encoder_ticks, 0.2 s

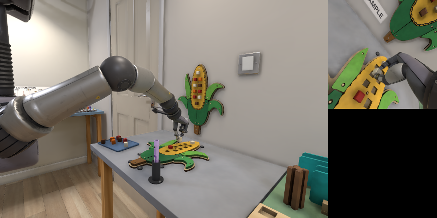R joints 128 26 35 76 -71 -38 41, 648 -156 57, -1 0 -100, 100 -1 -1, 5, tips 13 26 104, 13 51 105, 6 38 53, -9 36 47. Torso joints 607. Base. Camera 99 -676 286, 65 75 -13, 76 -65 2
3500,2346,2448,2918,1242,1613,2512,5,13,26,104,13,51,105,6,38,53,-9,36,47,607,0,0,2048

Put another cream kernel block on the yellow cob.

3480,2341,2436,2910,1235,1636,2520,0,14,40,100,15,38,100,6,37,53,-9,36,47,607,0,0,2048
